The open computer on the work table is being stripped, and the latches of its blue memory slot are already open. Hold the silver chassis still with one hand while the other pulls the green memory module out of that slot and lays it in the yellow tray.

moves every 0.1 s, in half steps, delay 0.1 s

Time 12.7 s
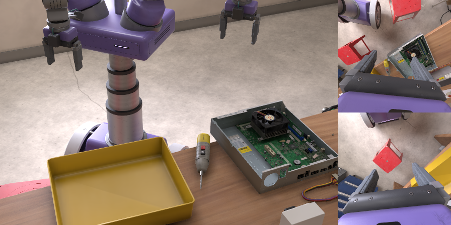C535 R418683588500600500592500461094e407581648 L559669605500600500592500461094e518569652

hold
R500504500 L500504500
R500518500e500518500 L500518500e500518500
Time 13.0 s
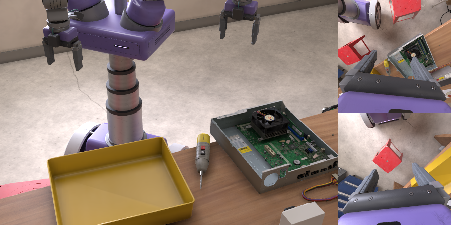C535 R418684588500600500592500462094e407581647 L559669605500600500592500461094e518569652

R500534500e499536502 L500534500e499536502
R500546500e500546500 L500546500e500546500
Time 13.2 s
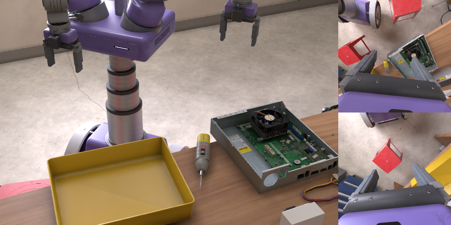C535 R418688588500600500592500462094e407585647 L559673605500600500592500461094e518573652

R500552500e501546496 L500552500e502544497
R500550500e501544496 L500550500e502542497
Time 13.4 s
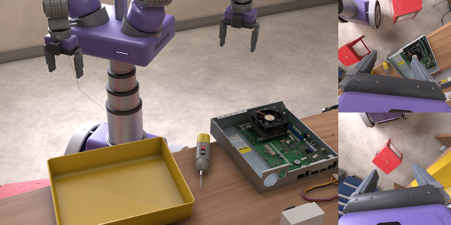C535 R418693588500600500592500462094e407590647 L559679605500600500592500461094e518578652

R500542500e501542498 L500542500e501540498
R500538500e500540500 L500538500e500540500
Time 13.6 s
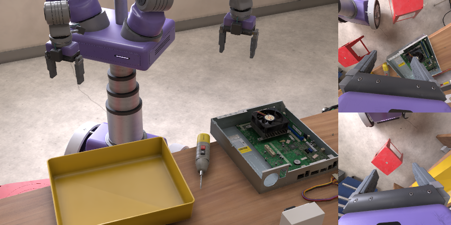C535 R418698588500600500592500461094e407595647 L559684605500600500592500461094e519583652

R500538500e500540500 L500538500e500540500
R500536500e499538502 L500536500e499540502
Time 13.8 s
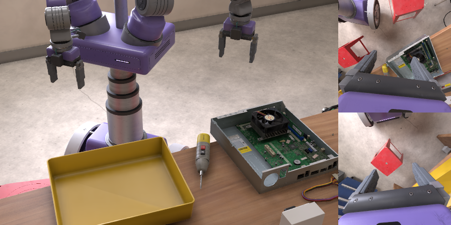C535 R418703588500600500592500462094e407599647 L559688605500600500592500461094e519587652

R500526500e498534506 L500526500e495536506
hold
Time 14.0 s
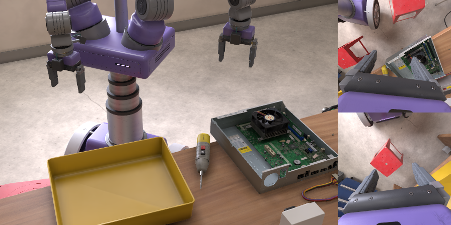C535 R418706588500600500592500461094e407603647 L559692605500600500592500461094e518591652

hold
hold
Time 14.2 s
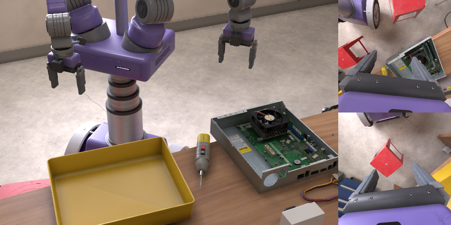C535 R418705588500600500592500461094e406604648 L559691605500600500592500461094e518592653

hold
hold
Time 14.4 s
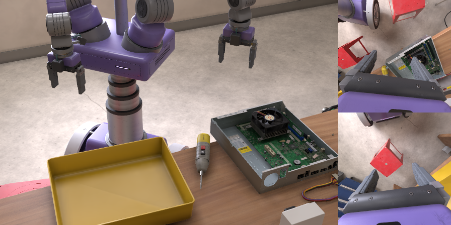C535 R418706588500600500592500462094e407604648 L559691605500600500592500461094e518592653

R513506500498500496500 L505502496500498500460
R532510502494502491500 L513504493500494500460
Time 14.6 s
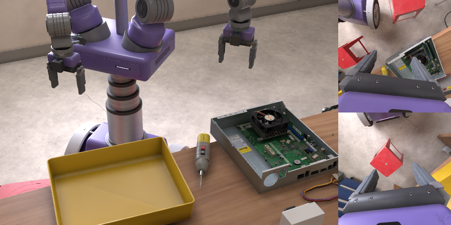C535 R419706588501600499592499461094e406604648 L559692604500600500592500462094e518592652

R559520502489502481500 L527508485500488500460
R582526505485502473500 L537512478500484500460
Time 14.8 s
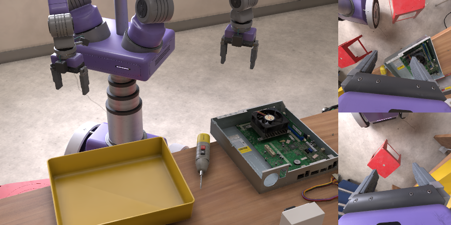C535 R425708588508600496592491461094e406604648 L562692603500600500594500466076e520593650

R592530505483504469500 L541512476500484500460
R593528503483504467500 L542512474500484500460
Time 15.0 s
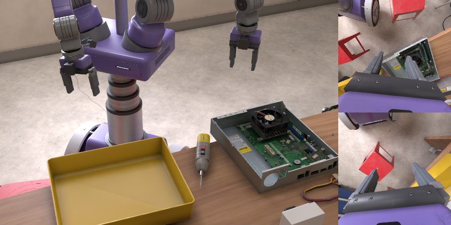C535 R435712588519598489589479461094e406604647 L567694600500600500596500472047e522595646

R592528505484504468500 L542512474500482500471
R592528505483504469500 L541512476500482500500
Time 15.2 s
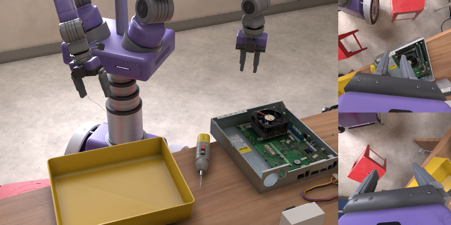C535 R445715589530594483585466461094e404606645 L571695597500600500598500478019e525598642

R595528505482504468500 L543512477500482500500
R595528505483504467500 L542512474498484499500
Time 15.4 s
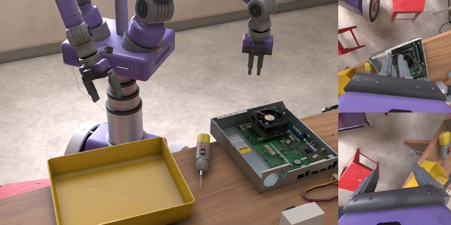C535 R456718589540588476580454462094e402609642 L576696595499600500599501485018e527601638

R592528505484502468500 L541512473498484499500
R590526504483502469500 L541512473500482500500
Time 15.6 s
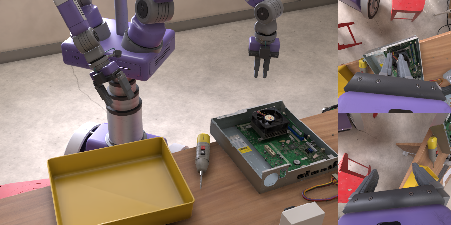C535 R466721590550582471574442465094e399615637 L580697592500600500600500491018e530604635

R592524505482504468500 L541514476500482500500
R594524506483504467500 L543514477500484500500
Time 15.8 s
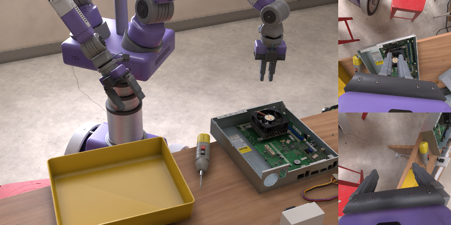C535 R476724590558573465566432468094e396624631 L585699589499600500600501498018e533607631

R592524505483504467500 L540516478500482500500
R590524504482504468500 L538518476500482497500
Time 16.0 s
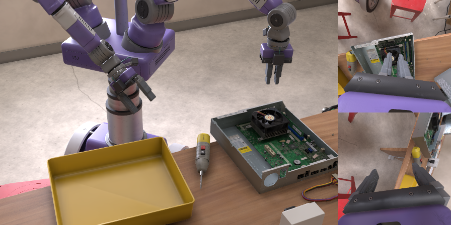C535 R486726591566563460557423472094e396636625 L589701586499600500600501505018e535612628

R591522507482504468500 L540520478500484497500
R591522507483504467500e520624470 L540522478500484500500
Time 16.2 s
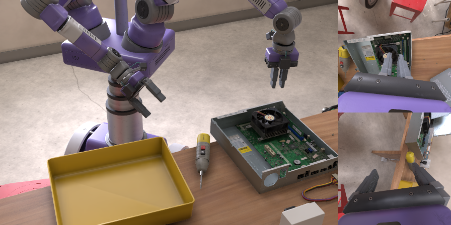C535 R496729591572553455547415476094e397648621 L594703584500600500599500511018e538616625

R589522503483504467500e530628480 L537526478500482500500
R591522499482504468500e542630492 L534530478498482499500
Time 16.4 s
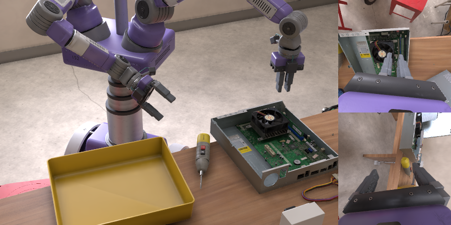C535 R505731592577540451536409481094e401662619 L598706581500600500598500518018e541621622

R591520497482504468500e546624502 L532532482498482499500
R590516494483502467500 L529536482500482500500
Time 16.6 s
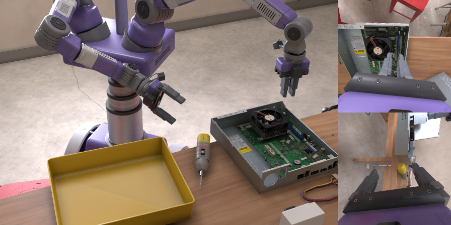C535 R515733591580528447525404487094e406675619 L601709579500600500597500525018e543627620

R589512485483504467500e570596521 L527538485500484500500
R586514480485504471500e593562523 L520544490500484500500
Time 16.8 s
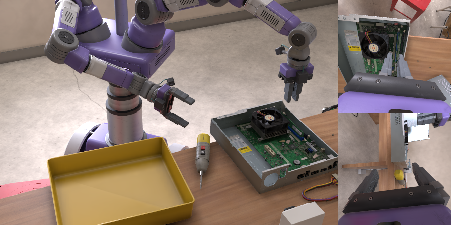C535 R525735589582514444512401493094e414686621 L604713578500600500595500531018e545633618

R577510478487502477500e599528523 L513542493500488500500
R564506476491502486500e591508522 L508536496500492500500
